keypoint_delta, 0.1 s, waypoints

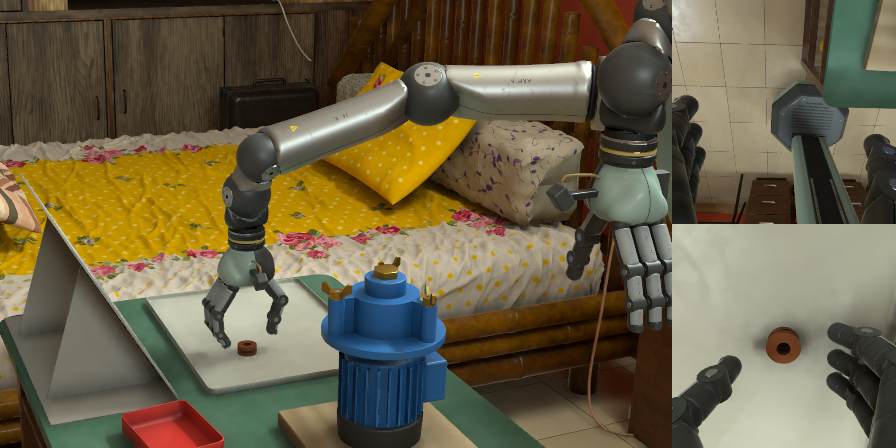R -129 735 1692, 0 100 1, -92 0 -40, 69, tips 0 -44 145, 23 42 147, 0 43 147, -23 43 147. L 315 442 1147, 0 100 0, -37 0 93, 126, tips 0 76 145, 23 -74 147, 0 -74 147, -23 -74 147. Base. Camera 781, 1 31 95, 100 -2 0

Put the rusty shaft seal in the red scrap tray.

R499499499505499501497499497t500499501i500500500m500500500r500500500 L500500500501500500501500500 B500500501
